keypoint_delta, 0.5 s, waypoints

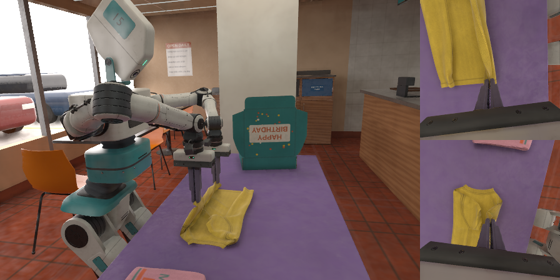R -64 418 905, -1 100 0, -97 0 25, 4. L 9 477 1212, 0 100 0, -97 0 25, 4. Base. Camera 529, -1 23 97, 100 4 0

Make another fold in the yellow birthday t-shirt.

R545534488505499497497499502 L517513495505500499496500500 B500500500
